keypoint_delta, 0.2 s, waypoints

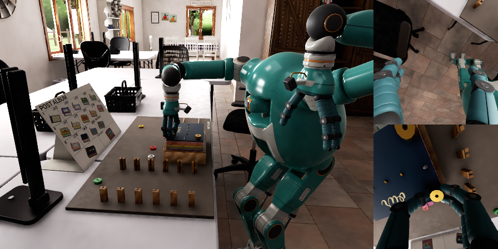R -55 407 959, 0 100 0, -41 0 -91, 17, tips 0 -17 146, 12 17 147, -12 16 147. L 282 222 555, 0 100 0, -35 0 94, 126, tips 0 75 145, 12 -74 147, -12 -74 147. Base. Camera 1275, 0 35 94, 100 -1 0

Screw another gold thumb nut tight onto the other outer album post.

R501500499502500481497500520t500511496i500492497m500492497 L500500500 B500500500
